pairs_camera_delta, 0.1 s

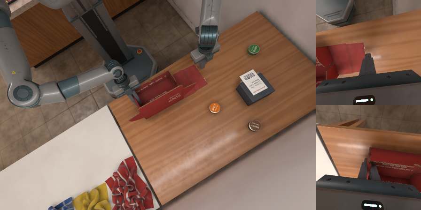R -110 -13 967, 32 56 77, 87 -49 -1, 9. L 238 -210 935, 15 26 95, 87 -49 0, 0. Base. Camera 922, -16 -26 -95

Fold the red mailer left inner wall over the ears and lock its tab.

R: position x=+0 y=+1 z=+1 grip=-7 | L: position x=+7 y=+1 z=+14 rotation rx=-0.1 ry=+0.3 rz=-0.1 grip=+1 | base forward=+0 left=+0 turn_left=+0.0
